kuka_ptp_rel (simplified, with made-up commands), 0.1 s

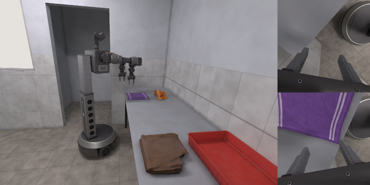R joints 85 19 -103 97 -76 -6 78, 501 -136 162, 0 0 -100, -100 0 0, 70. L joints 89 15 -109 97 -71 -3 81, 500 117 162, 0 0 -100, -100 1 0, 70. Torso joints 855. Base. Camera -636 -1676 638, 61 73 -30, 77 -63 4

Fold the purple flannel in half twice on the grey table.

R: PTP_REL {A1 0.01, A2 -0.05, A3 0.01, A4 0.03, A5 -0.03, A6 -0.01, A7 0.08}
L: PTP_REL {A1 0.00, A2 0.07, A3 0.00, A4 0.08, A5 0.01, A6 -0.03, A7 0.01}
SET_base({forward 5.4, left -0.1, turn_left -3.04})
